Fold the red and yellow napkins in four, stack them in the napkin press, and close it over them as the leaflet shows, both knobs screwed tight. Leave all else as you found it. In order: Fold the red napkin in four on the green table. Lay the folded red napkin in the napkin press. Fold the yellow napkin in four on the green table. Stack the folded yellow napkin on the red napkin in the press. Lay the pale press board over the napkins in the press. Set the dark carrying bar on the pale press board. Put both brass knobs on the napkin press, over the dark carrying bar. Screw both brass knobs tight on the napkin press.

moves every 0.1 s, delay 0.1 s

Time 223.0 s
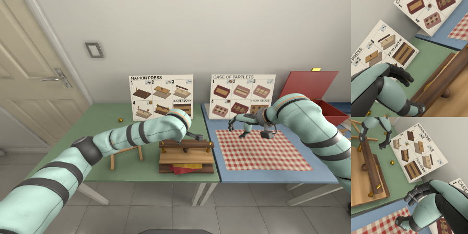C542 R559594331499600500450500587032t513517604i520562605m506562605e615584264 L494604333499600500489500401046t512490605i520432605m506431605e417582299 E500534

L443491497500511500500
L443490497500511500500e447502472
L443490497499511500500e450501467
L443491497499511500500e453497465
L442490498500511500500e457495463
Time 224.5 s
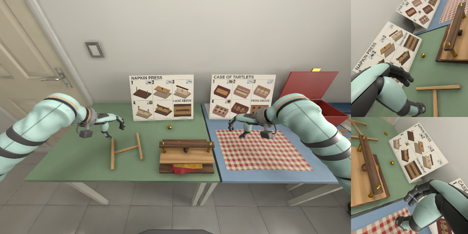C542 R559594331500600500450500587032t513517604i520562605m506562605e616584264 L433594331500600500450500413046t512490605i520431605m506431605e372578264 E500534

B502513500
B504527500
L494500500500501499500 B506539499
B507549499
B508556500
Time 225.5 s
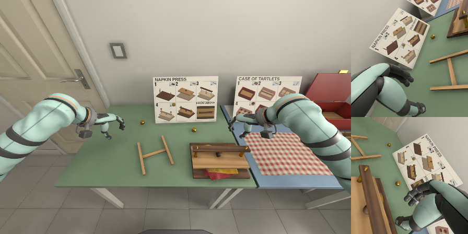C542 R559594331500600500450500587032t513517604i520562605m506562605e615584264 L434595331501600500450500414046t512490605i520431605m506431605e371578264 E500534

B503523499
B501509500
hold
hold
hold
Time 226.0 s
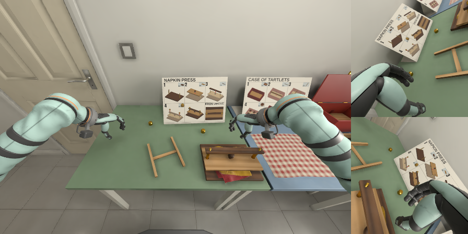C542 R560594331500600500450500587032t513517604i520562605m506562605e617584264 L434594331500600500450500414046t512490605i520431605m506431605e373578264 E500534

hold
hold
hold
hold
hold
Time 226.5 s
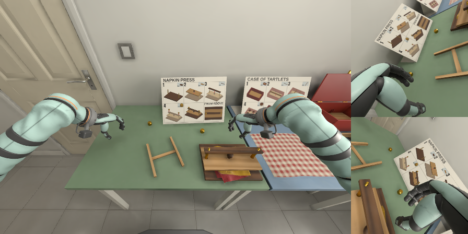C542 R559594331500600500450500587032t513517604i520562605m506562605e616584264 L433594331501600500450500414046t512490605i520431605m506431605e373578264 E500534

hold
R491508513500502500500t500497500i500503500m500503500 L507508520500498500500
R482517527500503500500t500493500i500507500m500507500 L514517540500497500500
R478521533500504500500 L517521549500496500500
R479521532501504500500 L518521549501496500500e536518532
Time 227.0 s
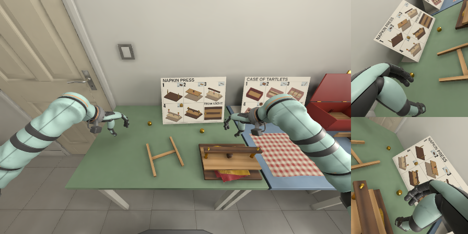C542 R554599339500600500453500588040t513513604i520566605m506566605e609589272 L437599343500600499452499412046t512490605i520431605m506431605e381583275 E500534

R479520530501504500500 L519520546501496500500e538516530
R479519529501504500500 L519519545501496500500
R479519530501504500500 L518519546502496501500
R479520531501504500500 L518520546502496501500
R482524532501503500500 L515524545501496500500
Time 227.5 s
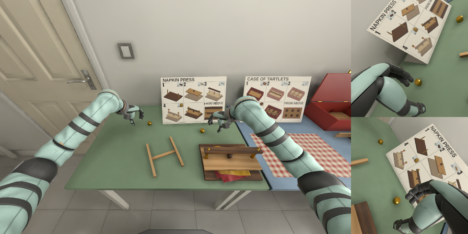C542 R543611356500600499460501591046t513510604i520568605m506569605e593594282 L447611369500600499459499409046t512490605i520431605m506431605e402587290 E500534

R486528533501503500500 L512528544501497500500
R492532534 L508532541
R497534532 L503533535
R499521519 L501521519
R500506505 L500506504
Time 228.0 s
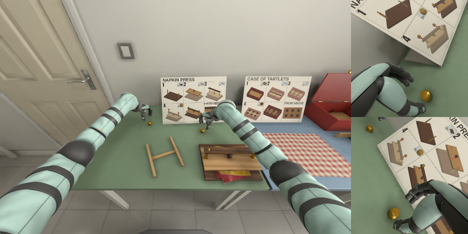C542 R538628374500600499463501593046t513510604i520569605m506569605e580595288 L451628391500600498462498408046t512490605i520431605m506431605e423582299 E500534

L500498498
hold
hold
hold
R499499501 L501499499
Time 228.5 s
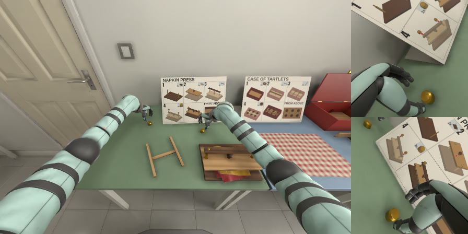C542 R538629375500600500463500593046t513510604i520569605m506569605e580596288 L451629392500600500462500407046t512490605i520431605m506431605e423582300 E500534

hold
R499498499 L501498498
hold
hold
hold
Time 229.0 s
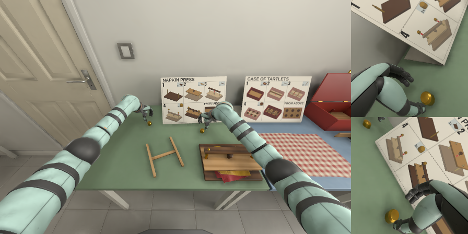C542 R537629375500600500463500593046t513510604i520569605m506569605e580595289 L451629392500600500462500407046t512490605i520431605m506431605e424582300 E500534

R501509499 L499508496
R502519500 L499518495
R502518500 L500518496
R501514499 L500514497
R500512498 L500511497
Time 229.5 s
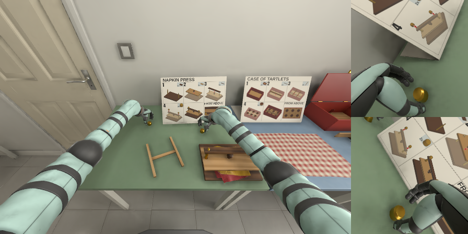C542 R538637375500600500463500593046t513510604i520569605m506569605e578598287 L451637391500600500462500407046t512490605i520431605m506431605e426584299 E500534

R500510498 L500509497
R500505499 L500505498
R500500499
L500498497
Rt500504500i500497500m500497500 Lt500497500i500503500m500503500
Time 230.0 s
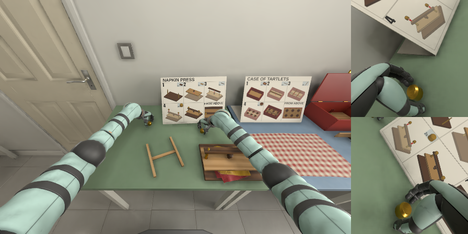C542 R538640375500600500463500593046t513510604i520569605m506569605e578599287 L451640391500600500462500407046t512490605i520431605m506431605e427584299 E500534

Rt500506500i500495500m500495500 Lt500494500i500505500m500505500
Rt500506500i500495500m500495500 Li500505500m500505500
Rt500505500i500495500m500495500 Lt500495500i500505500m500505500
Rt500504500i500495500m500495500 Lt500496500i500505500m500505500
Rt500504500i500495500m500495500 Lt500496500i500505500m500505500
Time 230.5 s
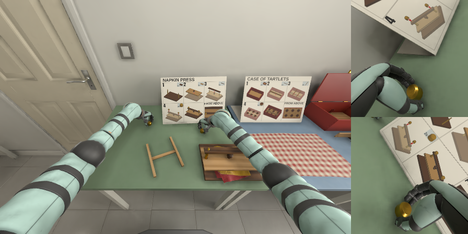C542 R538640375500600500463500593032t513517604i520562605m506562605e578599287 L451640391500600500462500407033t513483605i520438605m506438605e427585299 E500534

Rt500504500i500495500m500495500 Lt500496500i500505500m500505500
Rt500504500i500495500m500495500 Lt500495500i500505500m500505500
Rt500504500i500495500m500495500 Lt500495500i500505500m500505500
Rt500499500i500495500m500495500 Lt500495500i500505500m500506500
Rt500499500i499500500m500497500 Lt500496499i500501500m500502499
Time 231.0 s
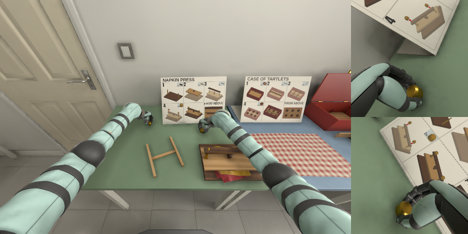C542 R538640375500600500463500593023t513520605i520556606m506555606e578599287 L451640391500600500462500407023t513479605i520444605m506444606e427585299 E500534

Rt500506499i499498499m500498499 Lt501491497i499502499m500503498
Rt501514497i499497499m500497498 Lt501485495i499504498m499505497
Rt501513497 Lt501486496i499506498
Ri500495499m499496499 Li499507498m500508497
hold
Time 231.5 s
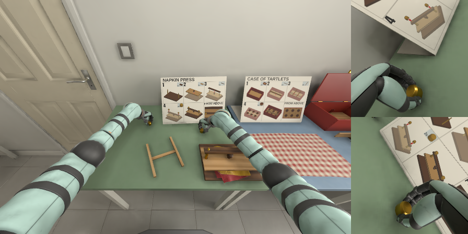C542 R538640375500600500463500593020t513522604i520556605m506554605e578599287 L451641391500600500462500407020t513477604i520444605m505444605e427585299 E500534

Rt500509498m500495498
hold
hold
hold
hold
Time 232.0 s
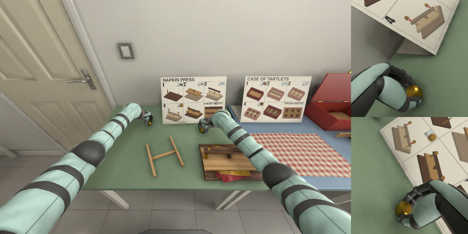C542 R538640375500600500463500593020t513522604i521555605m506554605e578599287 L451641391500600500462500407020t513477604i520445605m506444605e427585299 E500534

R500498498 L500496497
hold
R500497498
hold
hold
hold
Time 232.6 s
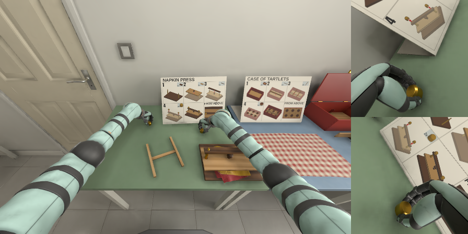C542 R538640375500600500463500593020t513522604i521555605m506554605e578599287 L451640391500600500462500407020t513477604i520445605m506444605e427585299 E500534

Le498494502
L500497497e495490504
Le495488504
Le497486504
Le499487505
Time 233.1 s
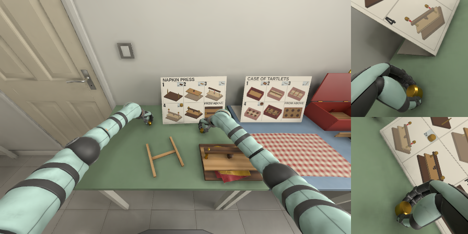C542 R538640375500600500463500593020t513522604i521555605m506554605e578599287 L451640391500600500462500407020t513477604i520445605m506444605e423580300 E500534

Le501487504
Le502487504
R499497499 L500496497e502487504
R499483498 L499482497500499500500
R500465497500499500500 L500465496
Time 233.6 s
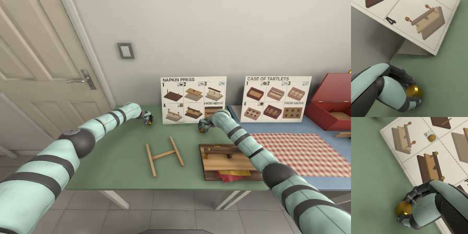C542 R538637375500600500463500593020t513522604i521555605m506554605e579598287 L451637391500600500463500407020t513477604i520445605m506444605e420572302 E500534

R498461492500493500500 L503460488500494500500
R496466486500486499500t501511497i499494498 L506464479500486500500
R493473479500478500500t501512497i498493498m499495498 L508473470500478500500
R491479473500471500500t501514496i498492498m499494498 L510479463499472500500
R491482471500468500500 L511482460499469500500
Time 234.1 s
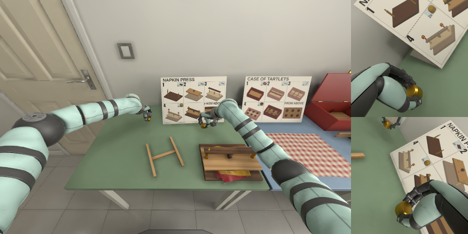C542 R535621367500600501435500576020t513522604i520555605m505554605e585594287 L454621379500600500493500400020t513477604i520445605m506444605e407556300 E500534

R490482470499467500500 L512482459500468500500
R490483470499468500500e501495502 L512482460500468500500e509480504
R490483470499468500500 L512481460500468501500e517478506
R490482470499467500500 L512481460500468501500e522478507
R490482471499467501500 L512482459499468500500e526473506
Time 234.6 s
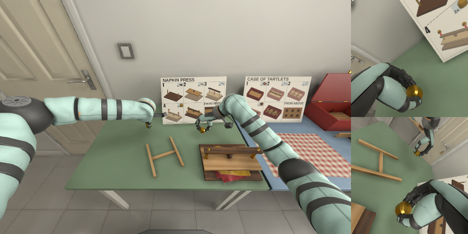C542 R530613352501600501405501531020t513522604i520556605m505554605e588592287 L460613359500600501547501412020t513477604i520445605m506444605e408546301 E500534

R490482471499467501500 L512482459499468500500e531469505
R489482470500468500500 L514482459499469501500e543457502
R490484472500470500500 L514485461498471501500e567429489
R492485475499473500500 L511484466498473501500e582423475
R494487479499478500500 L507483474500477501500e569446471
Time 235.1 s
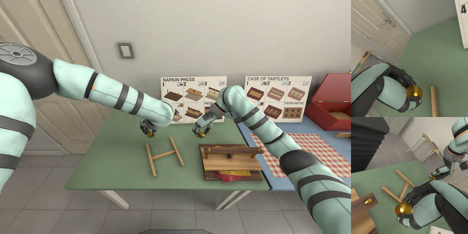C542 R525604336500600501405501468020t513522604i520556605m505554605e587584292 L466605336500600500590500456020t513477604i520445605m506444605e438513297 E500534

R496493487499488500500 L504489486501487500500e537477483
R497497496499496500500 L501495496e512495495
hold
hold
hold
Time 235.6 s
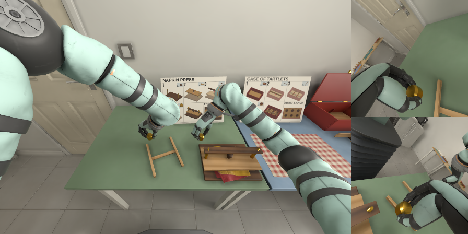C542 R524603333500600500410500457020t513522604i520556605m505554605e586583293 L467603333500600501594500466020t513477604i520445605m506444605e448506292 E500534

hold
R500498497 L501499498
hold
Rt500513497
hold
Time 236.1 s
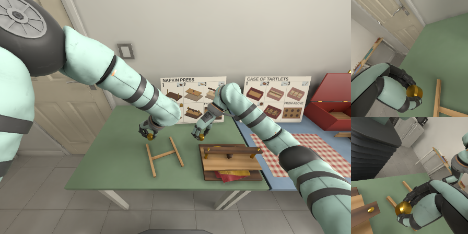C542 R523603333500600500409500458020t513522604i520556605m505554605e586583293 L468603333500600501594500466020t513477604i520445605m506444605e448506293 E500534

hold
hold
B499496500
B498486500
B497474500
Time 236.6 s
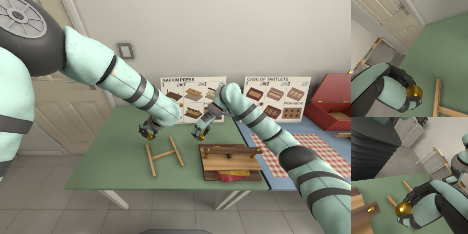C542 R524603333501600500409501458020t512522604i520555605m505554605e588583293 L468603333501600500594499466020t513477604i520445605m506444605e450506292 E500534

R506499498 L506497498500500501500 B495462500
B494452500
B493445500
L501498499 B492440500
B491438500
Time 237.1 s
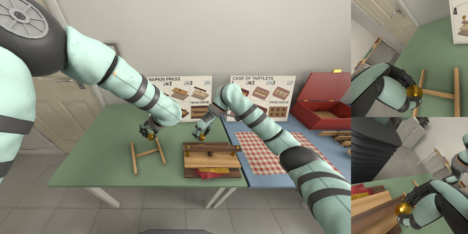C542 R524603333500600500409500458020t512522604i520555605m505554605e586583293 L468603333500600500594500466020t513477604i520445605m506444605e448506292 E500534

B491439501
B492442500
B493448500
B494456500
B496465500
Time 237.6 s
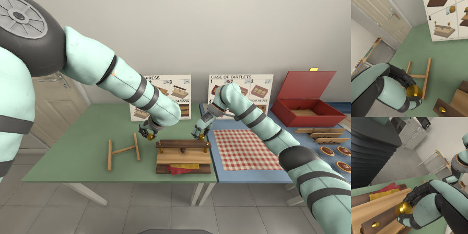C542 R523603333500600500409500458020t512522604i520555605m505554605e584583293 L467603333499600500594501466020t513477604i520445605m506444605e446507293 E500534

B497477500
B499490500
hold
hold
hold
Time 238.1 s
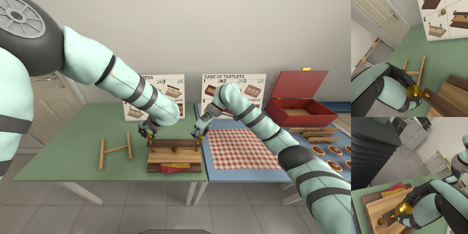C542 R523603333500600500409500458020t512522604i520555605m505554605e586583293 L467603333500600500594500466020t513477604i520445605m506444605e448507293 E500534

hold
hold
hold
hold
hold
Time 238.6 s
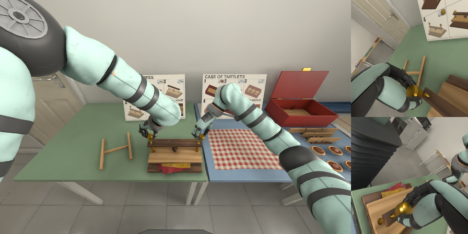C542 R523603333500600500409500458020t512522604i520555605m505554605e586583293 L468603333500600500594500466020t513477604i520445605m506444605e448507293 E500534

hold
R499504500 L499504500
R499510501 L499510501
R498512502 L498513502
R497511502 L498511502
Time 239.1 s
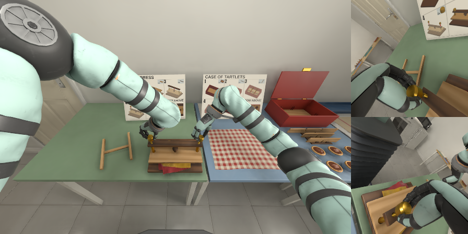C542 R523607334500600500409500458020t512522604i520555605m505554605e585585292 L467607334500600500594500466020t513477604i520445605m506444605e449510294 E500534

R498506500 L498506500
L499501499
hold
hold
hold
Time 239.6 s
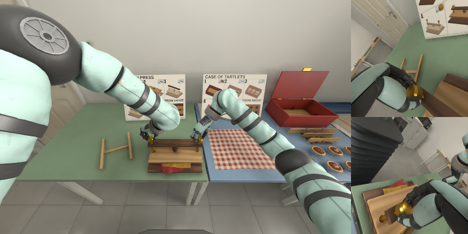C542 R523609334500600500409500458020t512522604i520555605m505554605e585586292 L467609334500600500594500466020t513477604i520445605m506444605e449511295 E500534

hold
R499498500 L498499500
R498498500
L498498499
hold
Lt500488497i500506498m499508497
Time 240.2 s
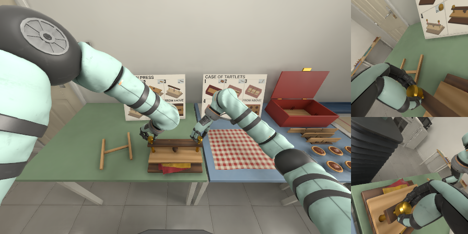C542 R523609335500600500409500458020t512522604i520555605m505554605e584586292 L467609335500600500594500466020t513477604i520445605m506444605e449511295 E500534

hold
R500500499 L500500499
R501502498 L501502498e506502500
R500503498 L501503498
R499502499m500495498 L500501498
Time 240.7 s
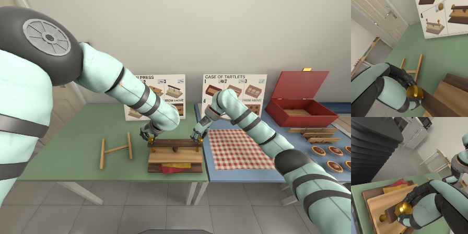C542 R523610334500600500409500458020t512522604i520555605m505554605e585587292 L467610334500600500594500466020t512478604i521445605m505445605e451511295 E500534

R498500499 L498500498
R498499499 L497500499
R498500499 L498501499
R499502499 L500502499
R500501499
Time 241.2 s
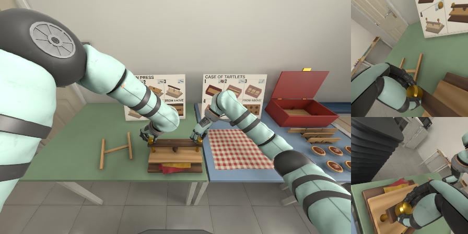C542 R523611335500600500409500458020t512522604i520555605m505554605e584588292 L467612334500600500594500466020t512478604i521445605m505445605e451512296 E500534

hold
hold
hold
R500499499t500515496i499491497 L499500499t502485496i499506499
R500501499m500494498 L499501499m500508497
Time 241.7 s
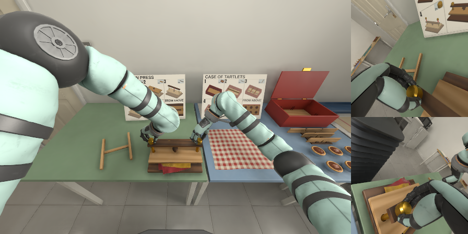C542 R523612335500600500409500458020t512522604i520555605m505554605e584588291 L467612334500600500594500466020t512478604i521445605m505445605e451512296 E500534

R499501499t501516495 L499501499t502484496
R499500499 L500500499500501500500e505502500
R500499499500504500500i499491497 L500499499500504500500e503501500
R500499499500510500500 L499499499500510500500
R500499499500524500500 L499499499500524500500
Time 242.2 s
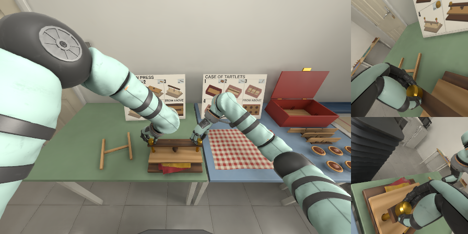C542 R523613335500600500408500462019t511523604i520555605m505554605e585589290 L467613334500600500592500462020t513477604i521445605m506444605e451512296 E500534

R500499499500539500500e515518480 L499499499500538500500
R501499499501548500500 L499499499500548500500e456499504
R501499498500553500500 L499499499500553500500e436510507
R500499498500555500500t504514496m500493497e512511482 L499499500500555499500
R500499498500555500500 L500499500500554499500
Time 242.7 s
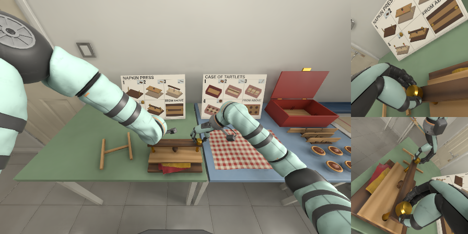C542 R523613335500600500405500532019t510523604i521555605m505555605e592596281 L467613334499600500544500410020t513477605i521445605m506444605e433512297 E500534

R500499497500555500500e496507497 L500499500500554500500
R500499497500554500500 L500499500500555500500
R500499497500555500500t505515496e477507511 L500499499500555499500e475502490
R500499497501554500500 L500498499500553499500
R500499497501546499500 L500498500500546500500
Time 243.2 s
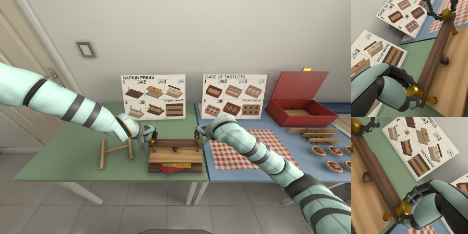C542 R524613334500600499491501600019t511523604i521555605m506555605e586601282 L468613334499600500436500423019t513477605i521446605m505445605e410514292 E500534

R499499496500538499500 L500498500500537500500
R497498497500533500500e484481522 L500498499500533500500
R497498498500525500500e505454531 L500498499500526500500
R496498497500517499500t505513496i498489497m499491497e509442531 L501498499500518500500
R496498496499514499500e507421533 L500498499500513499500e501508505
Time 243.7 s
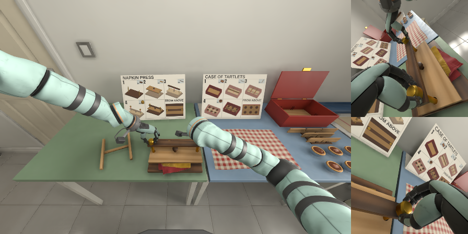C542 R523613334499600501551500586019t511524604i521556605m506555605e580586294 L467613334499600501403499476020t514478605i521446605m505445605e415513294 E500534

R494500495498512499500e495392533 L500498499500512499500
R495501496498512500500e474376523 L500498499500512500500e500509505
R499500497499513501500t506511497i498487496m500489496e455382507 L500498499500512500500
R501499499499514501500e444408495 L500498499500511499500e502505503
R501497500499514500500e445438489 L500498500500511499500t500483495e498511505
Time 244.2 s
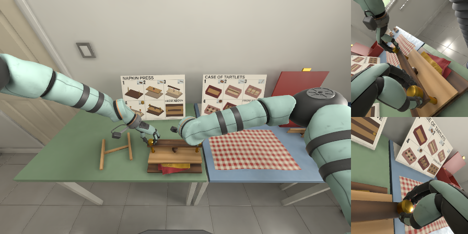C542 R523614333500600501570499572019t513526603i521558605m505556605e565527302 L467613334499600500400499500019t514478605i521446605m505446605e415516295 E500534

R501497500500515500500e452460488 L501498500500513500500
R500498499500524500500t502512497m500492498e442471486 L501498499500523500500e499519507
R500498500500533500500e437481484 L502498499500533500500e498528511
R499497500500528500500e455494489 L501498499500527500500
R499497500500516500500t500514496m500495498e476501495 L501498499500515500500e503514506
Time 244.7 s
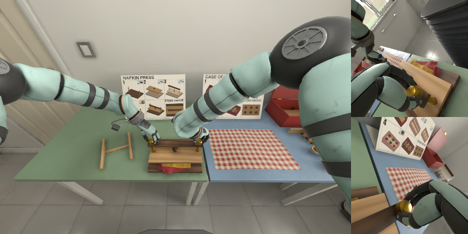C542 R523613333500600500592500540019t515523604i520556605m505553605e541513296 L467613334500600500407500537019t514478605i521446605m505445605e414524298 E500534

R500498500500507500500 L502498499500507500500
hold
hold
R500498499500499500500t501511497i499491498 L501498499500498500500t499487496m500506498
R500498499500497500500t501504499i500496499m500498499 L501499499500497500500t500495499i499502499m500502499
